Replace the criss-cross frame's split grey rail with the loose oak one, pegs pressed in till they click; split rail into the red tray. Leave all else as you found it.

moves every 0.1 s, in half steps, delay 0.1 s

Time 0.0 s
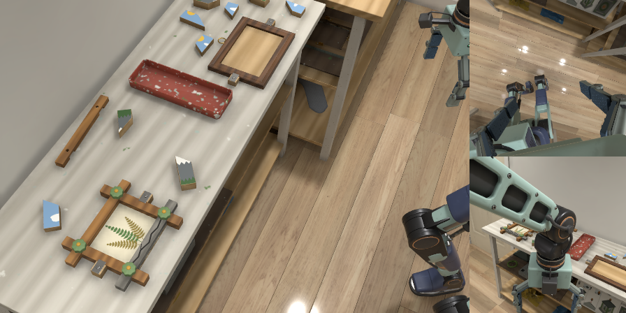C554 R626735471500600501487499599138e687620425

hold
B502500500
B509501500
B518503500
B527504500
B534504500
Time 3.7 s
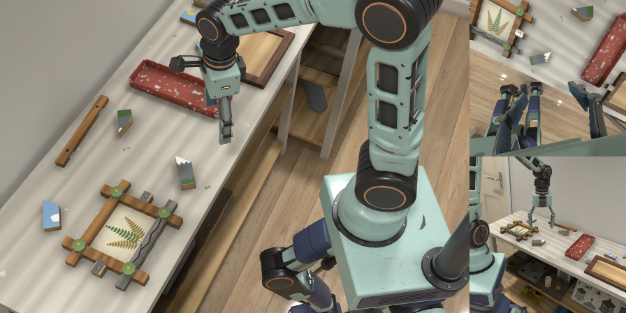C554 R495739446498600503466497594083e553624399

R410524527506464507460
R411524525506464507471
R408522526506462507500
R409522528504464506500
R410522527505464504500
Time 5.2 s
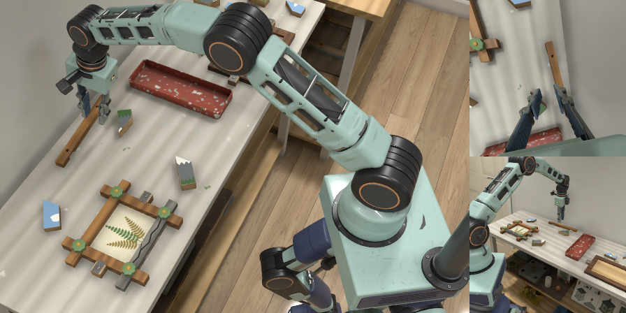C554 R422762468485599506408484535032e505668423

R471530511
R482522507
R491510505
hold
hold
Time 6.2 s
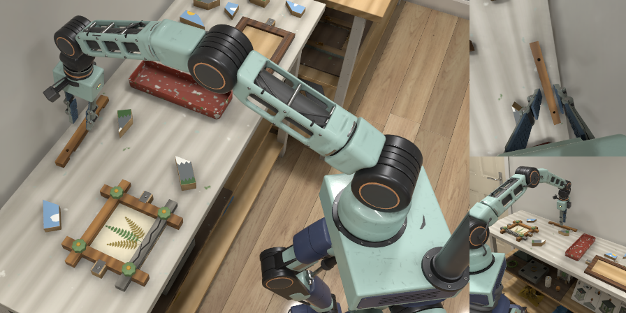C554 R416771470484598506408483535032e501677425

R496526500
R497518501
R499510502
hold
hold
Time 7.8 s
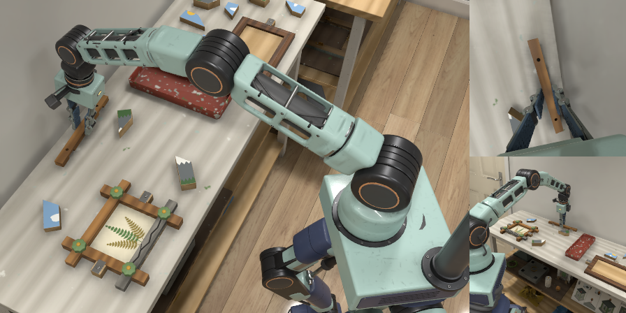C554 R416774470484598506408483535022e501677425

R525456493
R550462489499504497500
R574472486498506495500
R590488484497508492500e538430477
R599496484497510492500
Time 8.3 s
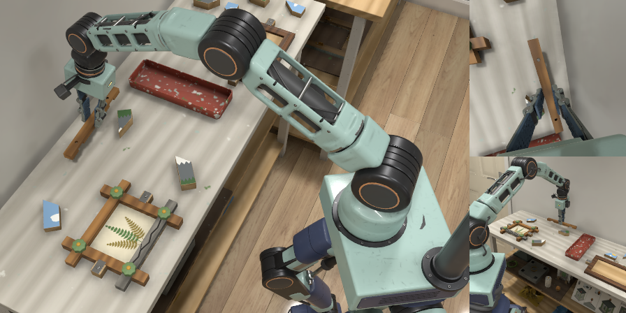C554 R429765467485599506409484538022e509659421

R599498482497510492500
R593504486497510492500
R577516488497508492500
R550522491498506495500
R524522495
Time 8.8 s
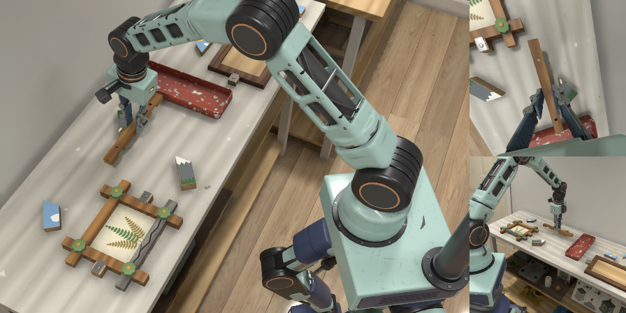C554 R452767463491600504412490546022e518648418

R510518498499500497500
hold
hold
hold
hold
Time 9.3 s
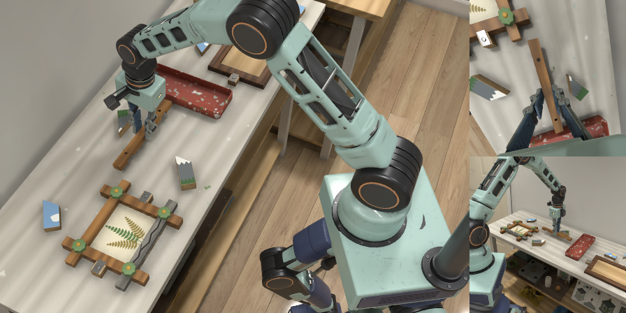C554 R454770463492600504412491547022e518648419

R498510499503500503500
R500520500504500506500
R500524500502500505500
R500522500500500504500
R500520500501500503500
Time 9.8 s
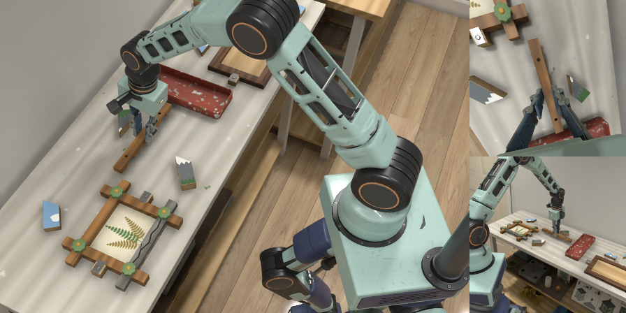C554 R454773463489599506412488547022e517649419

R502514501
R500508500
R500502500
hold
hold
R500500500500500500512
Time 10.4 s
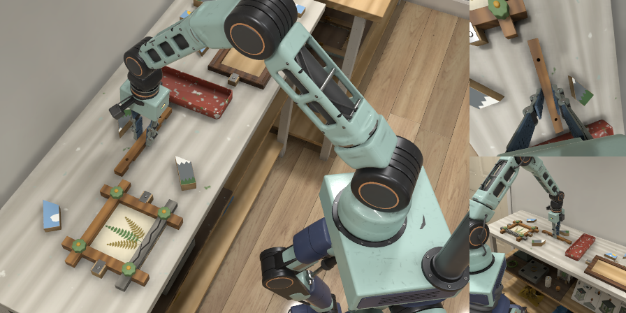C554 R454776463488599506413486546022e517650420

hold
hold
hold
R500494500
R500482500
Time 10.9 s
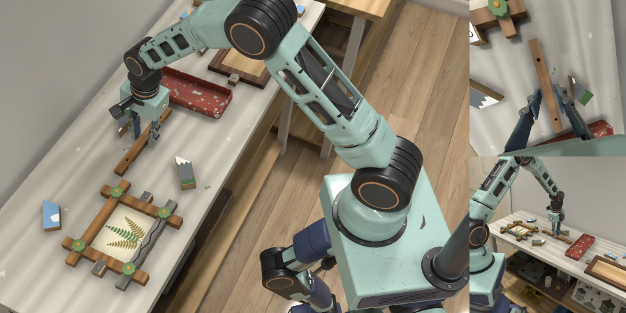C554 R454776463488599506413486546034e517649419

R502464494500500500510
R504446486499500497500
R510442467
R516454442498498495500
R523472421496498494500
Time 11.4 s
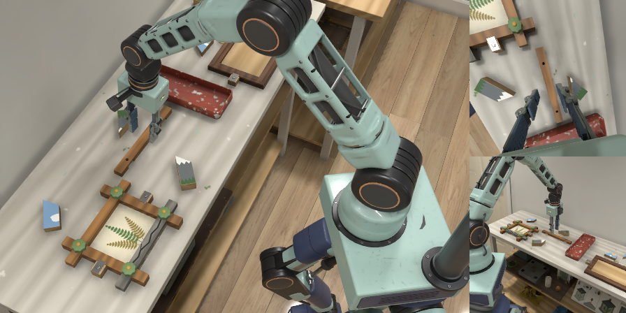C554 R456764455490599505412488546044e523642413

R524488408496498494500
R527498407497498492500
R527500407497498492500
R528500405496498494500e515482454
R528500405496498494500
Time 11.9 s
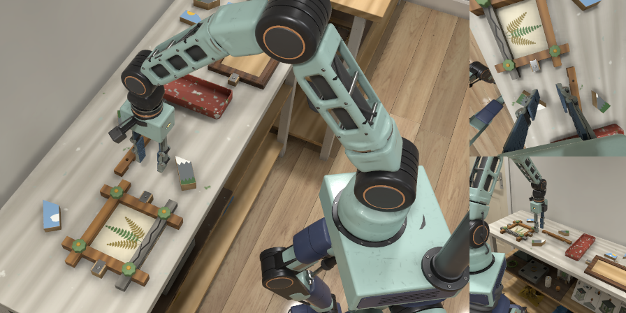C554 R463762429495600502411495545044e528635401

R525500411497498492500
R525500417
R520500433498500495500
R513502449
R506508470
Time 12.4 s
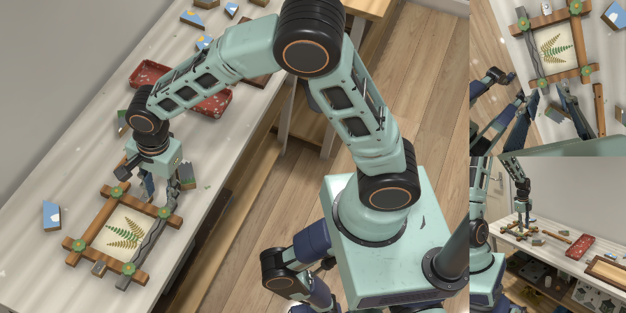C554 R469762409500600501410499544044e532632393

R503514488498498499500
R503514499
hold
hold
hold
R498510499
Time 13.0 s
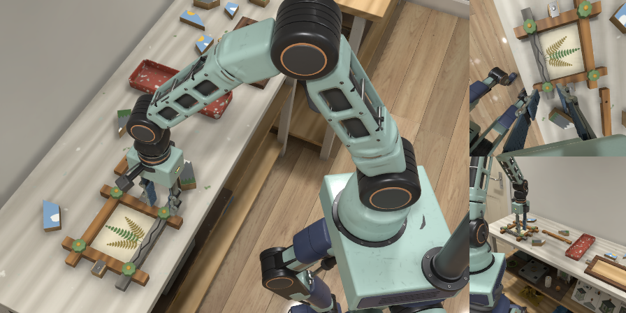C554 R470765408500600500410500544044e531633393

R498520499
R501526498
R501528498
R500524500
R500520500
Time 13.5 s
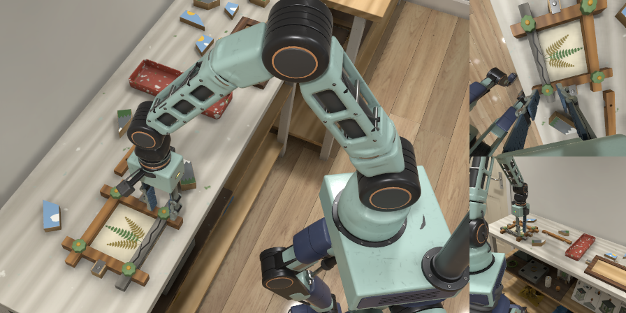C554 R469770407500600500410500544044e526636393

hold
hold
R500500500500500500460
R500500500500500500460
R500500500500500500460
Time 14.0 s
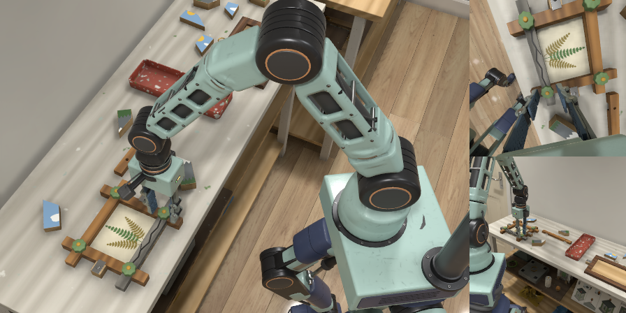C554 R469772407500600500410500544038e526636394

R500500500500500500467
hold
hold
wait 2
R500488500
R500476500
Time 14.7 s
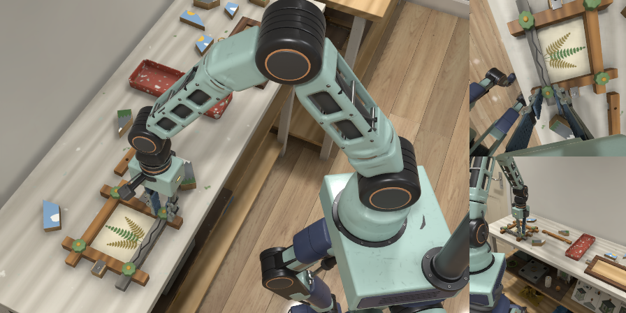C554 R470772407500600500410500544027e526636393

R500464500
R499456502
R498456510
R498458525
R493468556
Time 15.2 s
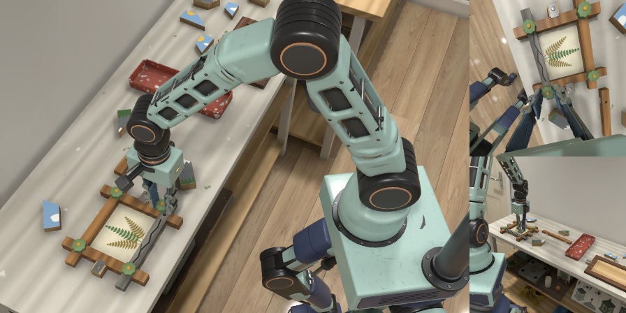C554 R469762409500600500410500544027e532632394

R490484585
R487496601
R486500607
R486502609
R485502605
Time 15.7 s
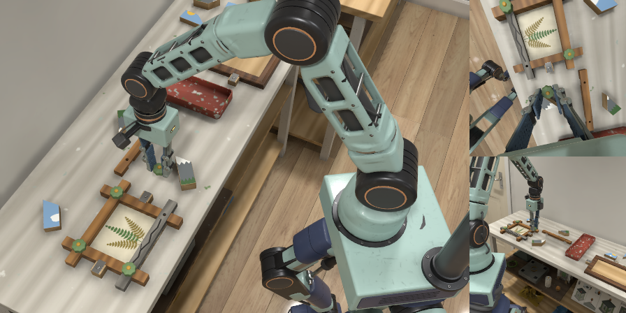C554 R466759434501600500410501544027e528636405

R486500607
R487502606
R487504606e476534546
R485506605501500503500e475538548
R486514594
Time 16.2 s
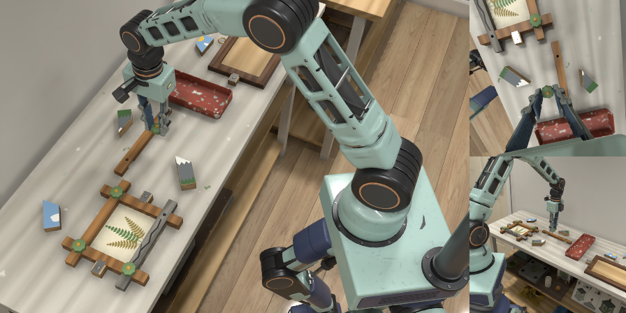C554 R463760463501600500410501544027e521645419

R491522577
R495524548
R496522520
R498512506
hold
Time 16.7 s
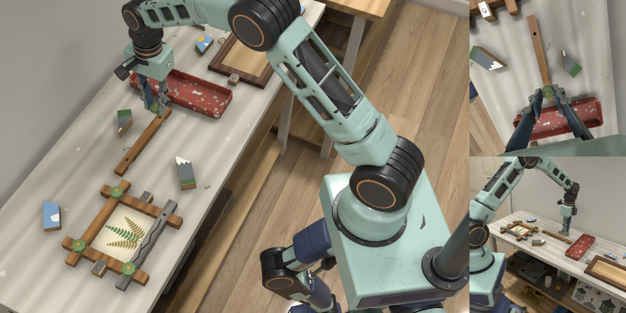C554 R461765478500600500410500544027e518652426

R501500498
hold
hold
hold
R501502503
R502506505
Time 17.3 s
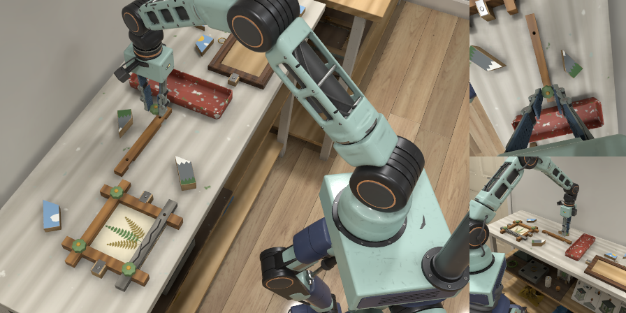C554 R461765478500600500410499544027e518652426

R504508506
R506508507
R506506507
R504508506
R503510503
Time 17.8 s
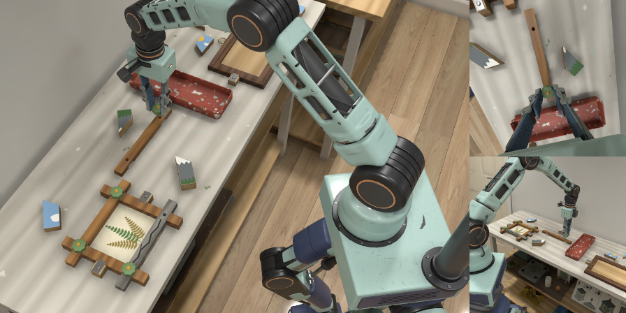C554 R462767479500600500410500544027e518653428

R500510500
R501510498
R500512500
R500512500
R500512500
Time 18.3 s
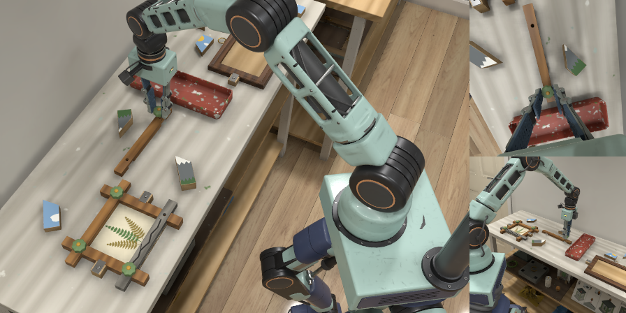C554 R463770480500600500410500544027e517654428

R500510500
R500510500
R500510500
R500510500
R500506500
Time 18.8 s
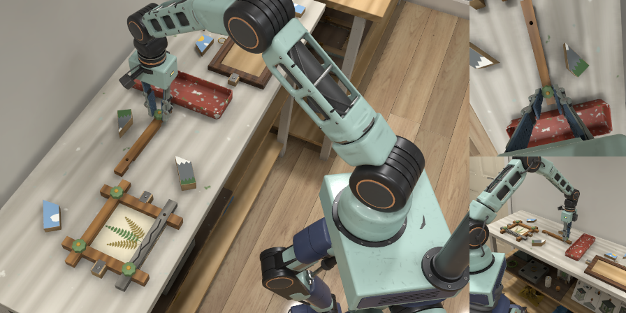C554 R463773480500600500410500544027e517656429

hold
hold
R500500500500500500517
hold
hold
hold
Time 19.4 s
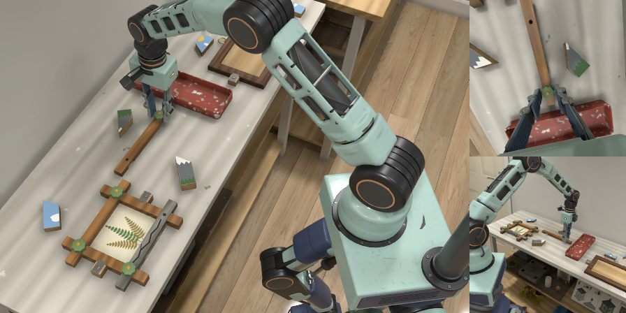C554 R463774480500600500410500544043e517656429

R498498499
R498486499
R500474496
R500464480
R497462457
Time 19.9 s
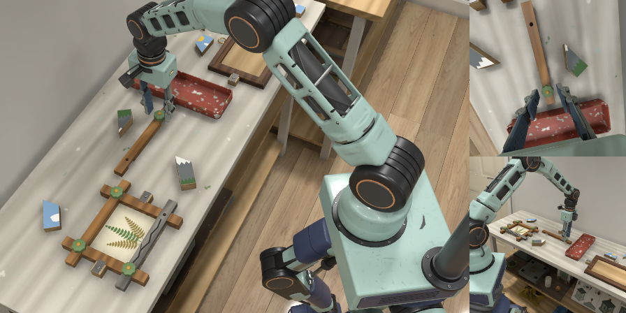C554 R462770479499600500410499544044e518653427

R495474430
R494486408
R493494399
R491498396
R491500396
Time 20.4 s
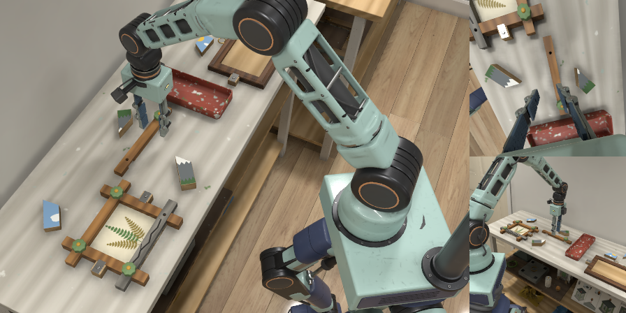C554 R461765457499600501410499544044e521644414

R492500398
R492500397e501486448
R493500399499500497500
R492500397
R492500398
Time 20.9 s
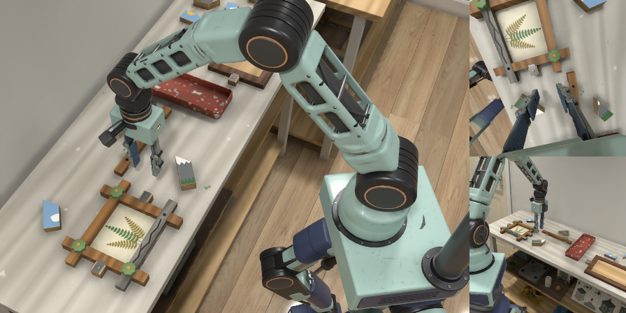C554 R458765428500600501410500544044e522640400

R492500398
R493500399
R492500398
R492500398
R493500401
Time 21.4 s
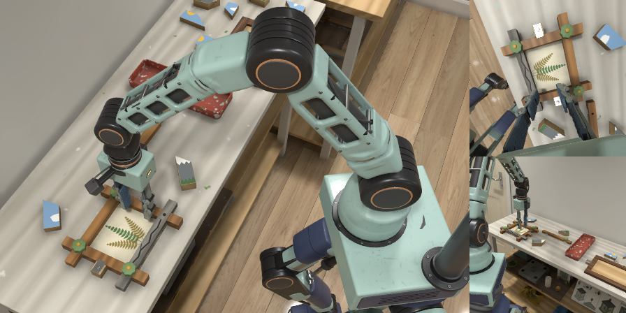C554 R455765400500600500410500544044e522638388

R493502399
R493508410
R493514421
R494522447
R498528475
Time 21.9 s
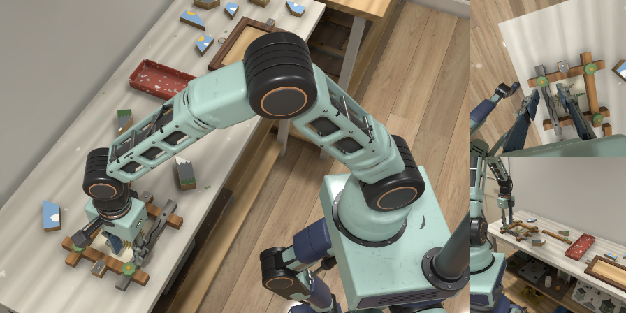C554 R453767375500600500410500544044e520641379

R499528491e488512488
R501522498
R500510500
hold
hold
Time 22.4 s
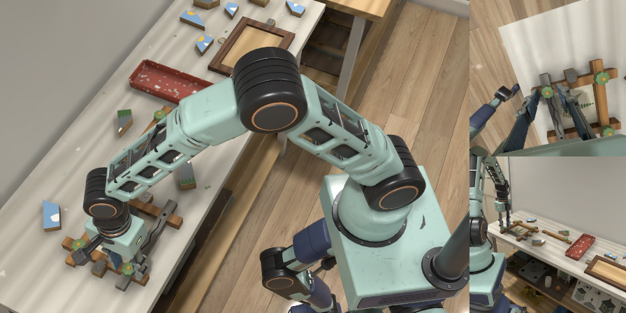C554 R453772374500600500410500544044e518643377

R500500500
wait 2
R503500499500500500460
R503500499500500500460
R500500500500500500460
R500500500500500500468
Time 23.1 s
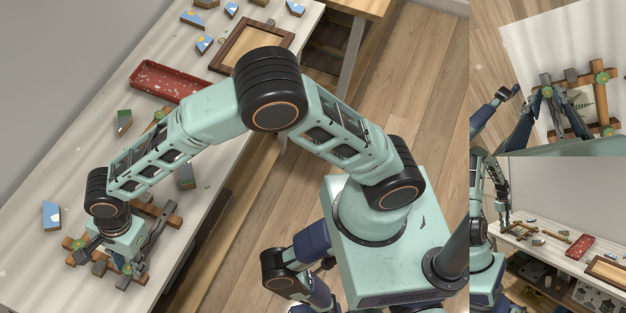C554 R453772373500600500410500544028e518643377

hold
hold
R500498500
R500490500
R500480500
R500468500
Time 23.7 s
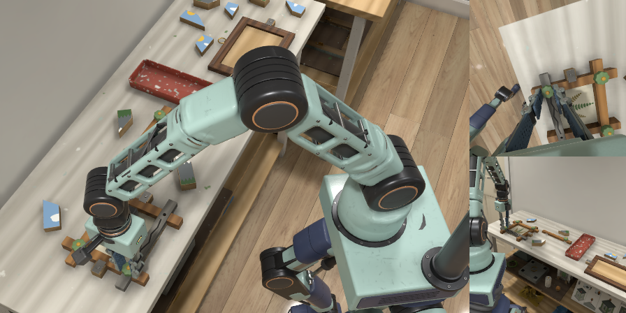C554 R453771373500600500410500544027e519642377

R499462502
R499460506
R497460516
R495468541
R490478568
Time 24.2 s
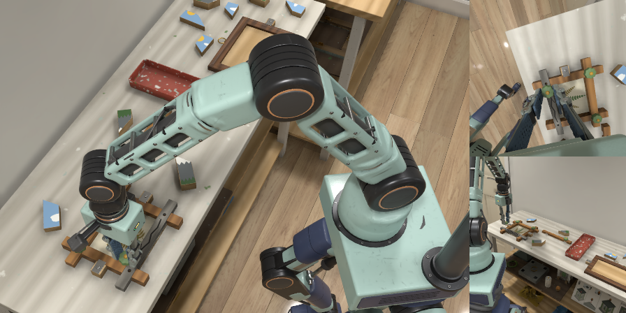C554 R453760378500600500410500544027e524638380

R486490588
R487498595
R488502599
R487502597
R486500598
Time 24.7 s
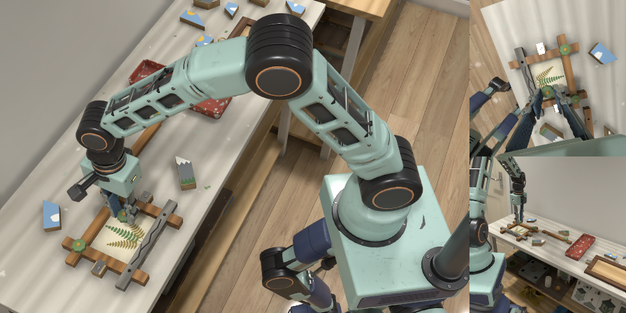C554 R449759404500600500410500544027e521640391

R485500596
R487502597
R486502598
R486504598e482524538
R486508592
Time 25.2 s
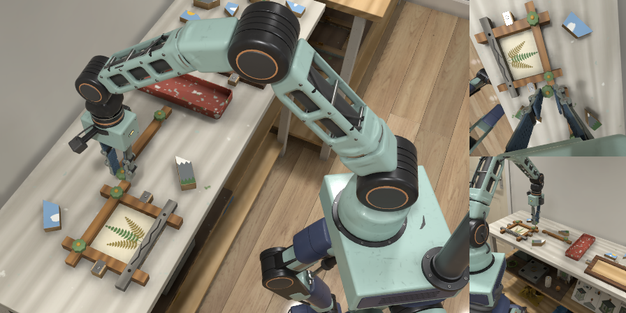C554 R446760431501600500410501544027e516645403

R488516578
R492524560
R496524533
R498520514
hold
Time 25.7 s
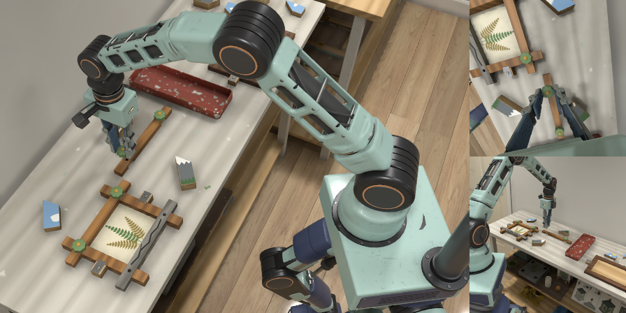C554 R444765445500600500410500544027e512651410

R500504500
R500500500
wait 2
R501504503
R502508505
R503510508
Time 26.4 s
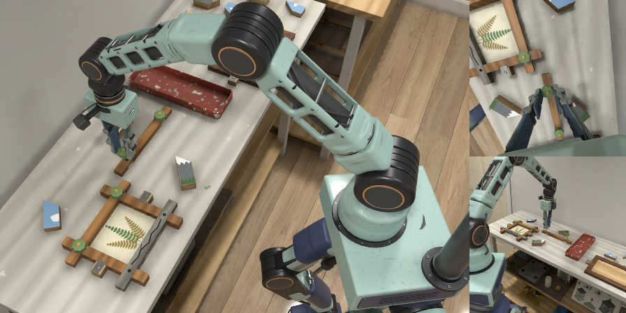C554 R444766445500600500410500544027e511652410

R503508508
R502508505
R500510500
R500512500
R500512500
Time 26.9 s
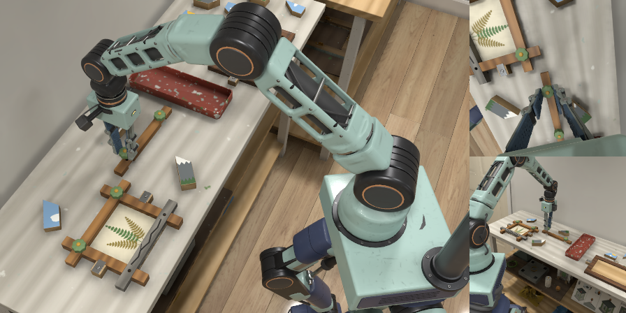C554 R445769446500600500410500544027e511653411

R500510500
R500510500
R500512500
R500512500
R500510500
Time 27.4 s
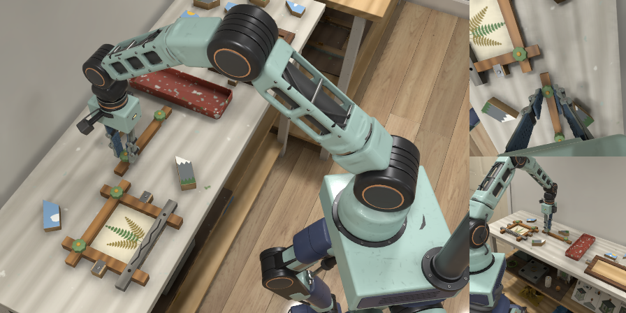C554 R445772446500600500410500544027e510654412

R500510500
R500508500
hold
hold
R500502500500500500517
hold
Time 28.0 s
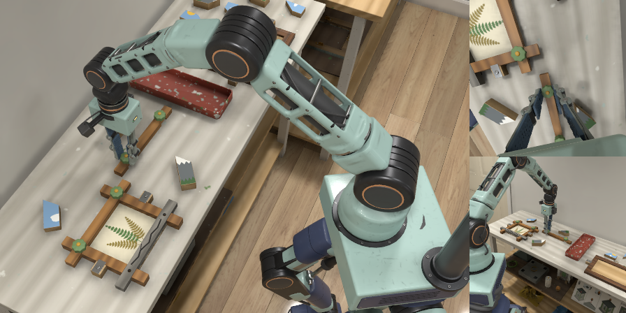C554 R445773446500600500410500544027e509655412

hold
hold
hold
hold
R498496499
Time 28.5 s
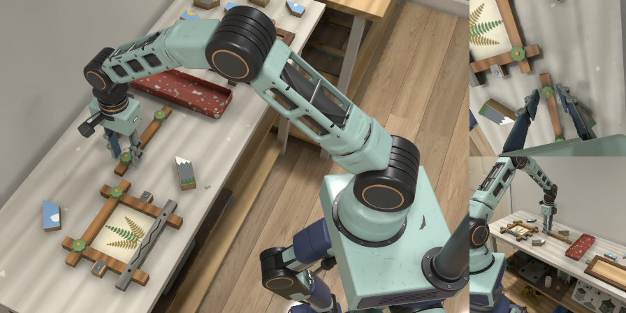C554 R445774446500600500410500544044e509655412

R500484500
R502472496500500500492
R505464483
R512464462
R520474433
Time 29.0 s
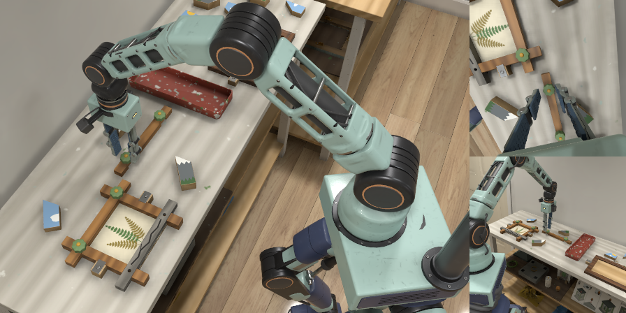C554 R445767444500600500410500544036e513650409

R527486412
R529496403
R530500400
R530500400e525474448
R532500401e524476449
